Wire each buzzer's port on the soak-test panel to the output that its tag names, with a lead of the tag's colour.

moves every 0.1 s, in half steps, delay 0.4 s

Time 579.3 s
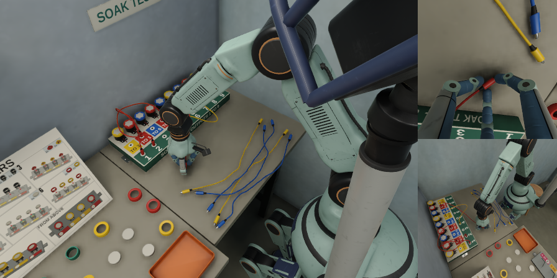C549 R474695382501600497415499448022t500485646i521512646m484509647e532571362

Rt500506499i502500501m510495496
Rt500506497i500499501m508494495
Rt500505496i499499501m506493495
hold
R500504500496500501500t500498499i497500500m496498499
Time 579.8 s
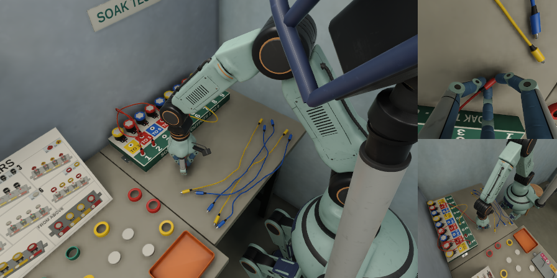C549 R474695382501600497415499448016t500489648i523513646m491507648e532571362

R501504503487500500500t500498499i496501499m495498499
R501502504477500499500t500498498i495501498m494498498
R500500506469500498500t500500498
R500498506462500500500t500501500i499500499m499498500
R501498504462500500500t500502501i502499500m502500501
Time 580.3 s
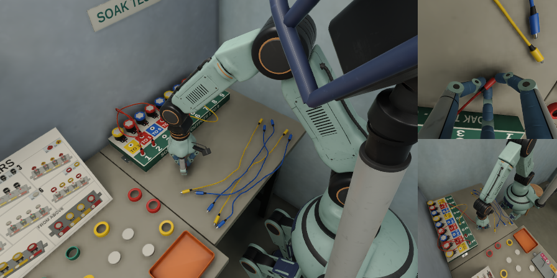C549 R474695382500600494415497448017t500488647i522512647m490506647e532571362

R501498504460500499500i503499501m504501501
R501500503468498500500t500501501m505502501
R501500503485500501500m507503501
R500500500496500501500m505502501
Rm501500500
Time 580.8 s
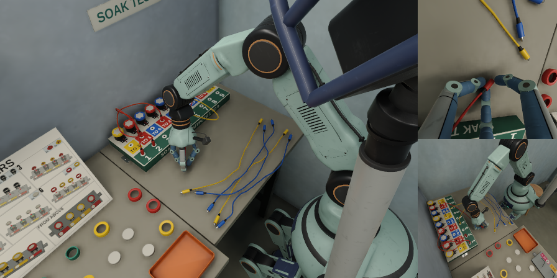C549 R474694382501593464414483451017t500488646i519513645m487505646e529577370

Rm498498499
hold
hold
R501500503490500499500
R501500504475500500500
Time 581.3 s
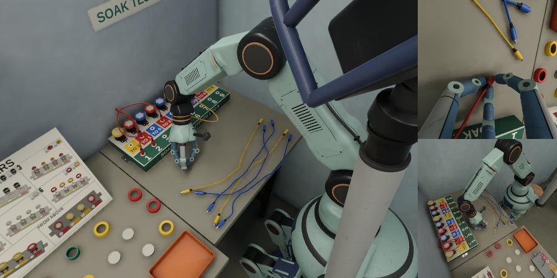C549 R474694382501589454415477453015t500488647i521512646m492507647e528581375

R500500506466500499500
R502500505466500499500
R503502503466500499500
R501502503466500499500
R501502504466500499500
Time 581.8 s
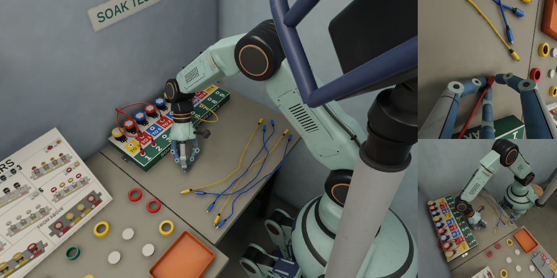C549 R474694383502583444415472456015t500488647i521512646m490506646e526584377

R502502505466500499500
R501502503475500500500
R500500500
hold
hold
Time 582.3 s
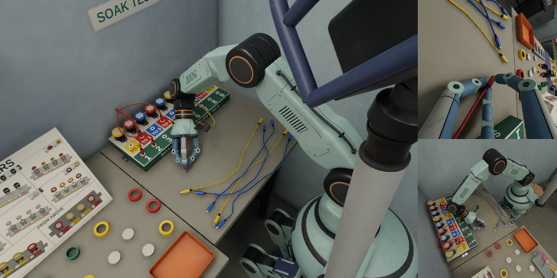C549 R474694383502561421414461467015t500488647i521512646m490506646e523597387

hold
Ri497498500
Ri492495501
hold
Ri493496500
Ri494497499
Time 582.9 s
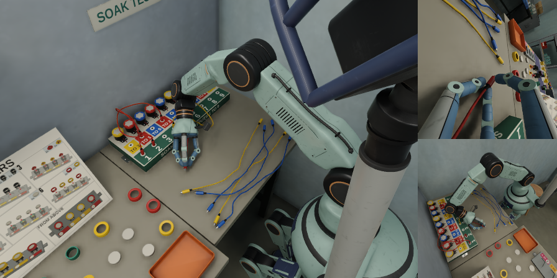C549 R475693383502555416414458470015t500488647i521512646m490506646e522602391

Ri491496497
Ri490495496
Ri489494495m501501500
Rt500501499i490494494
Ri492495495m504502500
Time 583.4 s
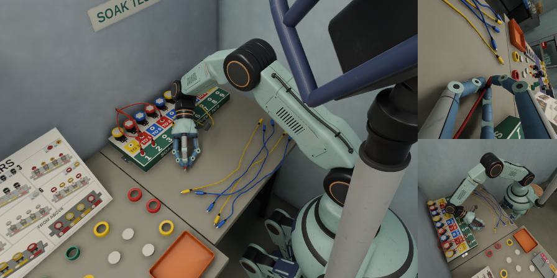C549 R475693383502555416414458470010t500488647i514508648m490506647e522602391

Rt500503498i495496495m506501499
Ri498498497m508500498
hold
hold
hold
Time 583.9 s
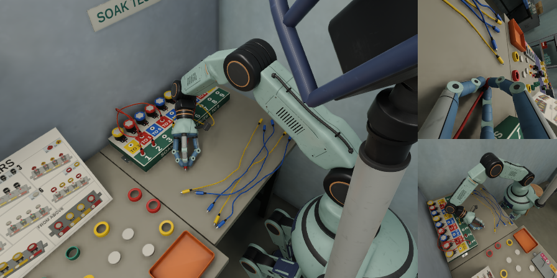C549 R475693383502555416414458470008t500487647i508505645m488507648e522602391

hold
Rt500506497i494497497m510491494
Rt500514492i484492490m519485486
Rt500520488i477488484m526482479
Rt500515492i484492490m519486486
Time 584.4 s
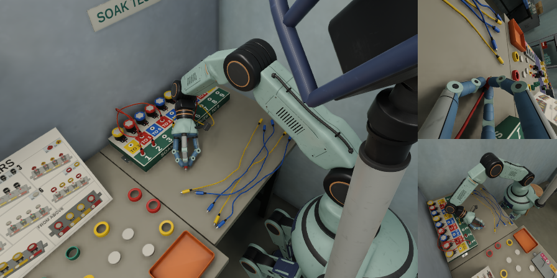C549 R475693383502555416414458470008t500488646i510505645m491509648e522602391

R500496500t500513493i485493491m518487487
R500492500
R500486500
R500480500
R500476500
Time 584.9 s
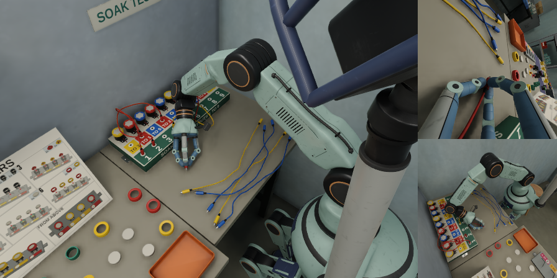C549 R475693383502555416414458470005t500489645i509504644m492507647e522602391

R500472500
R500472500
R500476500
R500484500
R500492500
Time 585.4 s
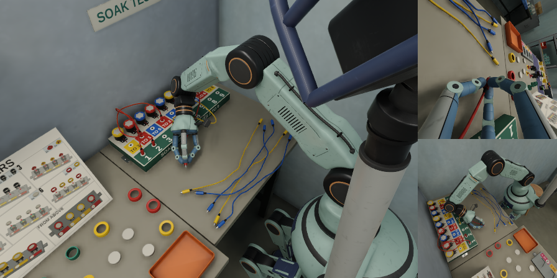C549 R475688383502555416414458470005t500489646i509504644m492507647e523599390

R500496500
hold
hold
hold
R501492504508498503500
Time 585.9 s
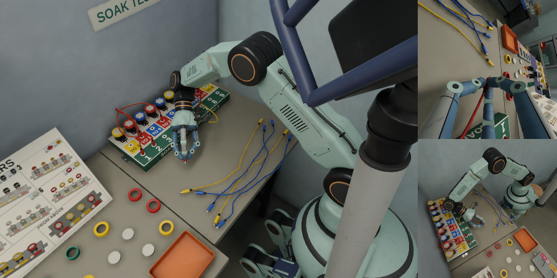C549 R475684383502555416414458470005t500489646i509504644m492507647e524596388

R501484511520496505500
R502470518528494505500
R502460524533494507500
R503446533535494508500
R505434542536492506500
R508426549536492506500
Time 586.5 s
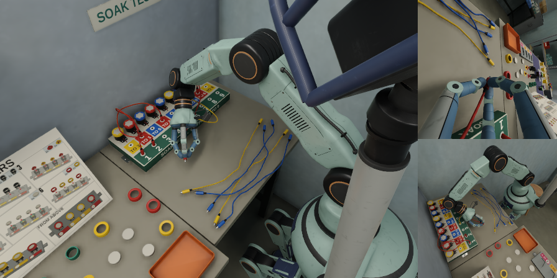C549 R475682384503560420415459466005t500489646i509504644m492507647e525593387

R506422555535492508500
R509420560535492508500
R510426565534492505500t500515492i485493490m518484485
R508432570535492508500t500516491i484492489m520483484
R508442577535492508500t500518490i481491487m522481482
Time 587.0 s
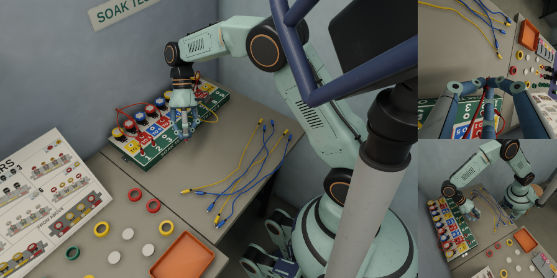C549 R476668395502582444421467449005t500489646i508503644m493508647e534578378

R511458584536494506500t500520488i480490485m523481480
R510480588534494505500i480490486
R509510585535492508500m522480480
R507540578535492508500
R503568554535492508500
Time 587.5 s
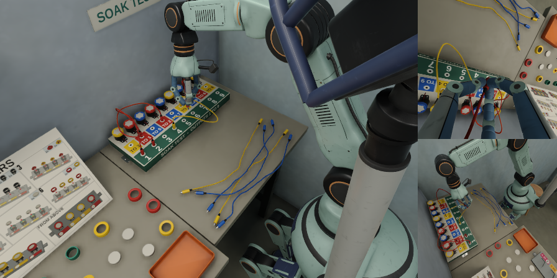C549 R478648414499596474427481434004t500489646i508503644m493508646e542570373

R498588531535492508500
R495592513533494507500
R496586505528496505500
R496574501516496503500
R496558499506498502500m521479481
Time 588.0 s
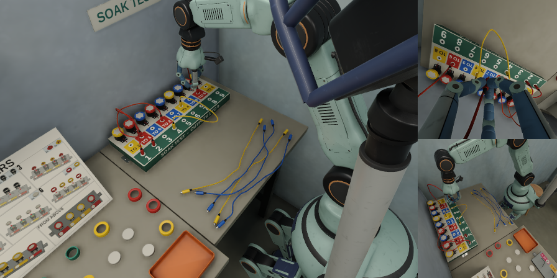C549 R480654436493600505433499426004t500489646i508503643m493508646e544569373

R498538499
R500524500m524482480
R500512500
R500504500
hold
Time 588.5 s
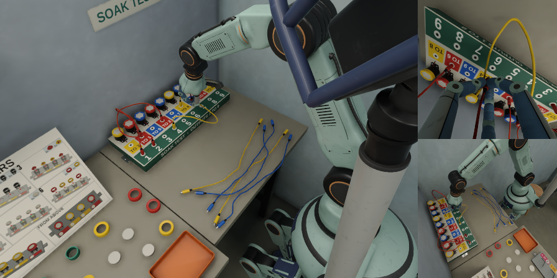C549 R479674439488596524435511424004t500489646i508503643m493508646e542570373

Rt500514492i486494491m517485486
Rt500514493i487494492m517485487
hold
hold
R500508500497500497500
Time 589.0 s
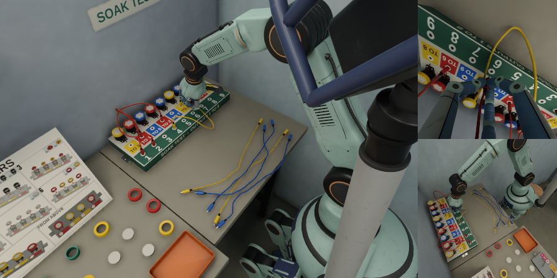C549 R479678439488596524435511424004t500489646i508503643m494509646e541571373

R498516499493500496500
R496520501495500496500
R497522501497500497500
R500520500
R500518500498500499500
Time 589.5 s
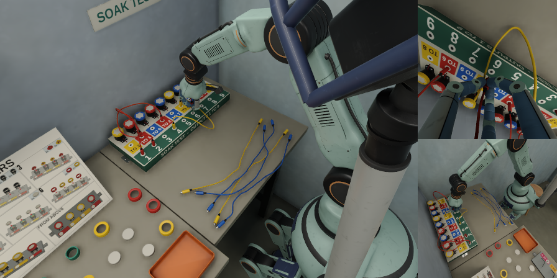C549 R479678439489597523435511424004t500488646i508502644m494509646e540571374

R500516500
R500518500t500516491i484493490m519484485
R500524500t500518489i481492487m521482482
R500526500t500520488i479491486m524481480
R499528502
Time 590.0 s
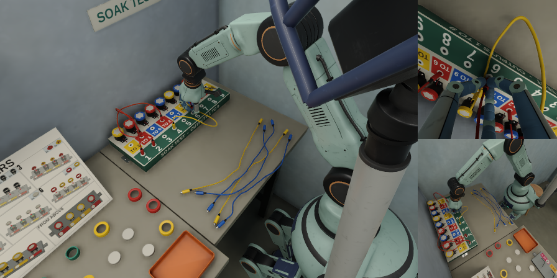C549 R479683439491598520436510424004t500489646i508502644m494509646e537574376

R499524502
hold
hold
R499516502
R500510500
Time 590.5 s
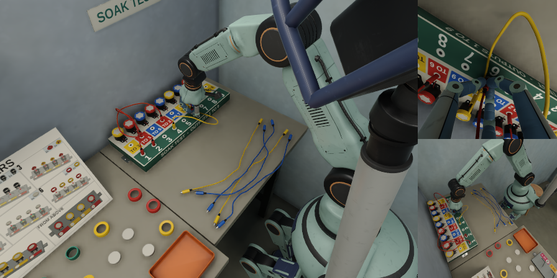C549 R479685439491598520436510424004t500489646i508502643m495509646e537575377

R500502500500500500500
R501498498
R501498498
Rt500518490i482492488m520482483
Rt500516491i484494490m518484485
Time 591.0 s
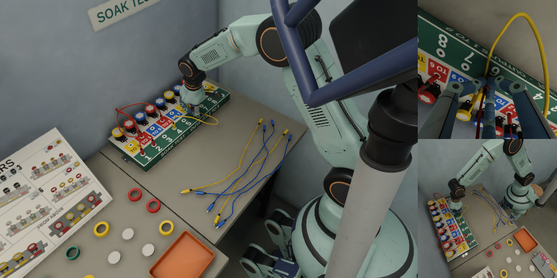C549 R479685439491598520436510424004t500489646i508502643m495509646e537575377

Rt500517491i483493489m519483484
Rt500502497i499500498m505494495
Rt500493498i506503500m494503500
Rt500493498
Rt500492498i505504499m495504499
Rt500490501i505504499m494503499
Rt500493503i507506502m492501500
Rt500496503i510507504m490501502
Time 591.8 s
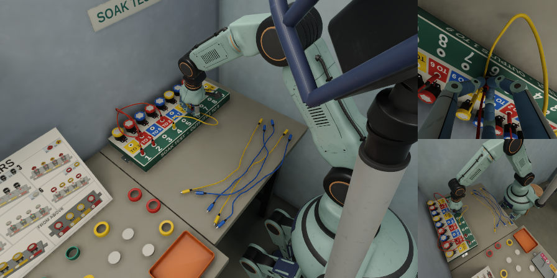C549 R479685439491598520436510424007t500486645i510503643m494509646e537574376

Ri507506504m491501502
hold
hold
R499492502496500499500m498500500
R499482502491500495500
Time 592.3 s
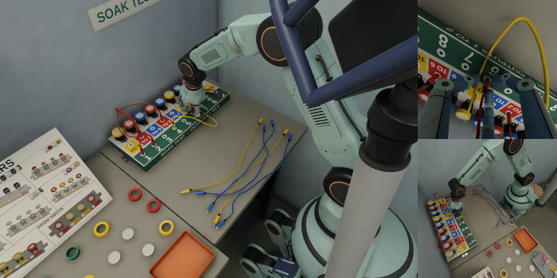C549 R479685438491598520436510424028t500475646i519510644m484513645e537574376

R499466502487500494500
R499454502484500492500
R500448500484500492500
R498450499484500492500
R500462500485500495500
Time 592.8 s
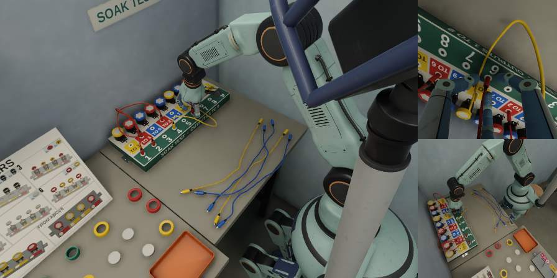C549 R479683439493598517436509424035t500475646i523513647m478513647e537575377

R499476502489500496500
R499490502492500497500
hold
hold
hold
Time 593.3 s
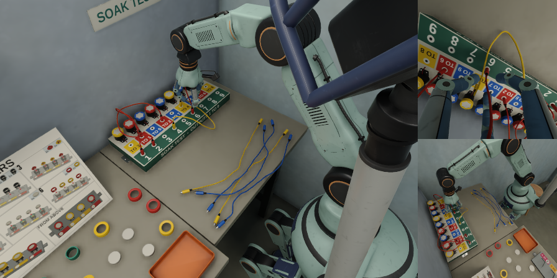C549 R479670438499600503436501423036t500475646i523513647m477513647e537576379

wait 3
R500498500
R500494500
R500490500
R500488500
R500488500
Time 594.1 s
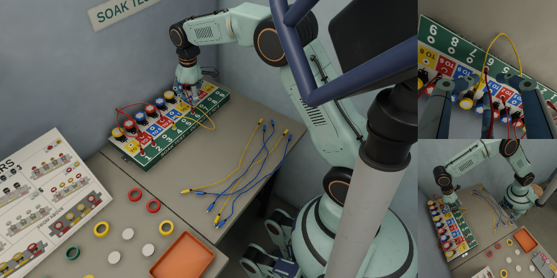C549 R479669438500600499436500423036t500475646i523513647m477513647e537577380

R500488500
R500490500
R500490500
R500488500
R500488500
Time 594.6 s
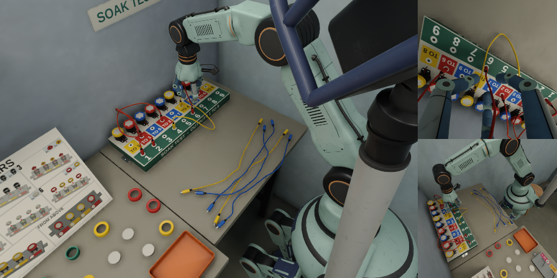C549 R479666438500600500436500423036t500475646i523513647m477513647e537576379

R500490500
R500490500
R500488500
R500488500
R500488500
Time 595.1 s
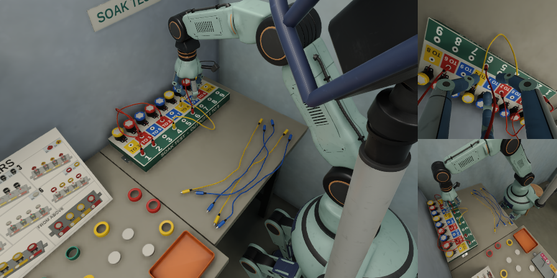C549 R479663438500600500436500423036t500475646i523513647m477513647e538576379

R500490500
R500490500
R500488500
R500488500
R500488500
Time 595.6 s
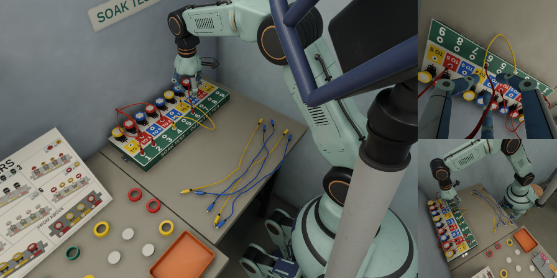C549 R479660438500600500436500423036t500475646i523513647m477513647e538575379

R500488500
R500488500
R500490500
R500490500
R500488500
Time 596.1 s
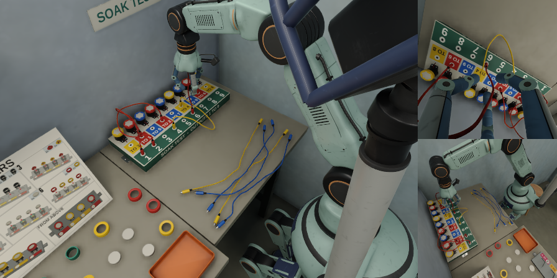C549 R479657438500600500436500423036t500475646i523513647m477513647e539575378

R500488500
R500490500
R500490500
R500488500
R500488500
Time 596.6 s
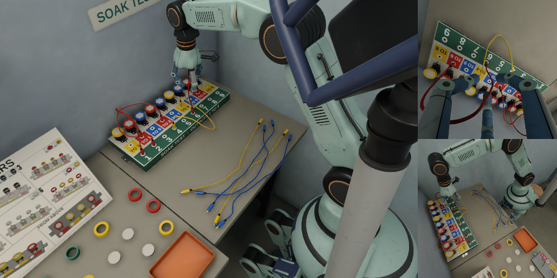C549 R479654438500600500436500423036t500475646i523513647m477513647e539574378

R500490500
R500490500
R500488500
R500488500
R500488500
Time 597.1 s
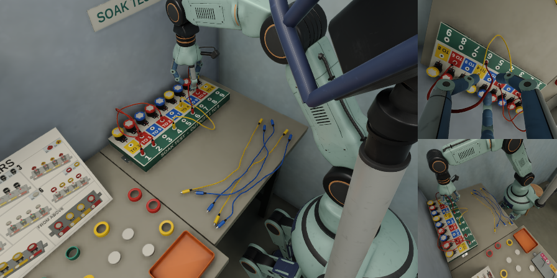C549 R479651438500600500436500423036t500475646i523513647m477513647e539574377

R500490500
R500490500
R500488500
R500488500
R500488500
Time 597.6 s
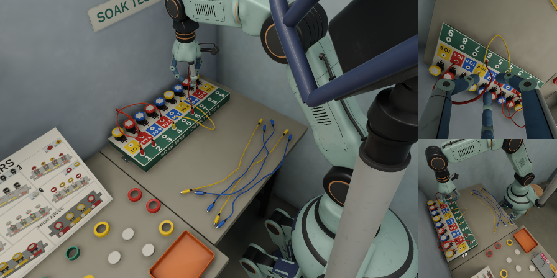C549 R479648438500600500436500423036t500475646i523513647m477513647e540573377

R500488500
R500488500
R500490500
R500490500
R500488500
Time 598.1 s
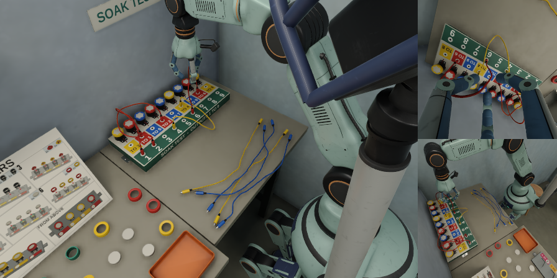C549 R479644438500600500436500423036t500475646i523513647m477513647e540573377

R500488500
R500490500
R500490500
R500488500
R500488500
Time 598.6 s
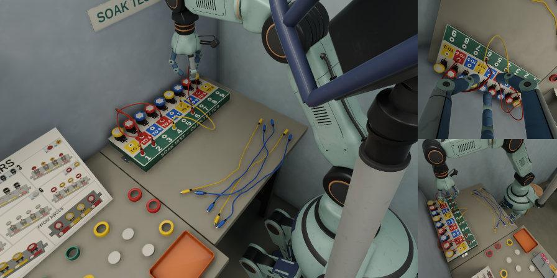C549 R479641438500600500436500423036t500475646i523513647m477513647e540573377

R500488500
R500488500
R500490500
R500490500
R500488500
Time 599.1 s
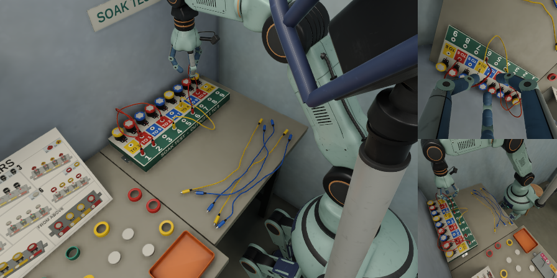C549 R479638438500600500436500423036t500475646i523513647m477513647e540573377

R500488500
R500490500
R500490500
R500488500
R500488500
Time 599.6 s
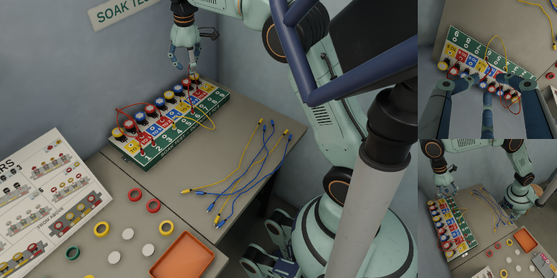C549 R479635439500600500436500423036t500475646i523513647m477513647e540573377

R500492500
R500496500
hold
hold
R503492499
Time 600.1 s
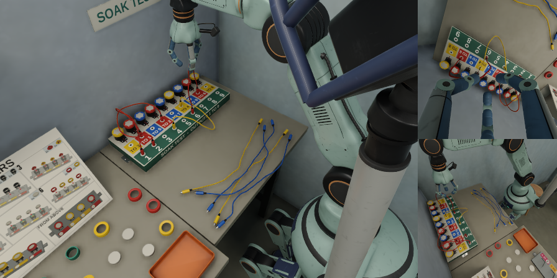C549 R479632438500600500436500423036t500475646i523513647m477513647e540573377

R508482496
R524472491503498499500
R546470488
R572494489500496500500
R592522491500494500500
R597546493501492498500
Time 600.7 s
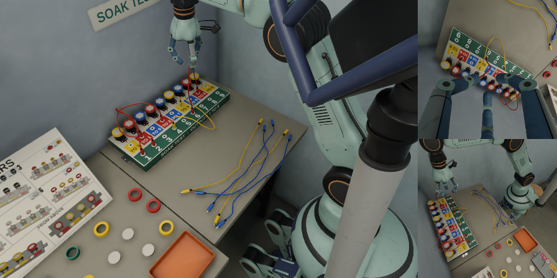C549 R480629438500600500436500423036t500475646i523513647m477513647e541572376

R591558493501492498500
R584568495501494498500
R577574497501494498500
R573578496501494498500
R572580495501494498500
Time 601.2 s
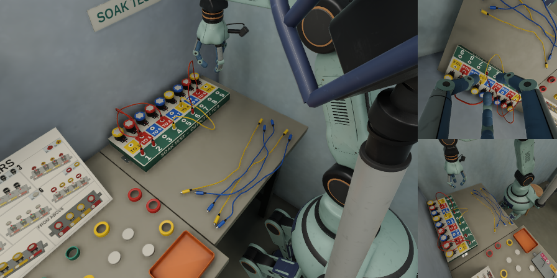C549 R502634435500600501441501420036t500475646i523513647m477513647e554562367

R571580497501494498500
R571582497501492498500
R567588496501492498500
R560588497503494499500
R543580498503496499500
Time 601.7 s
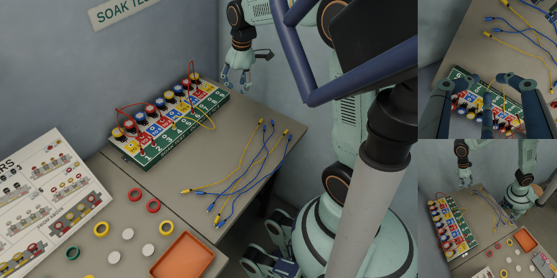C549 R523654434501600501445501416036t500475646i523513647m477513647e561558362

R526570498501496498500
R515554501
R506536500
R501516498
hold
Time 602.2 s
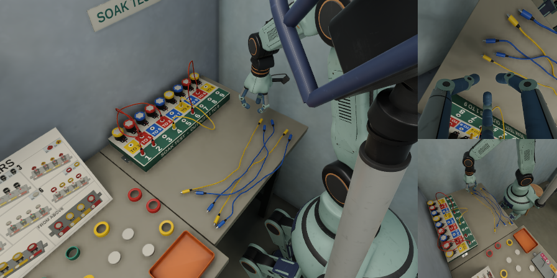C549 R538677433501600502450502413036t500475646i523513647m477513647e561559367

hold
hold
hold
R506506502
R512512502
R516522501
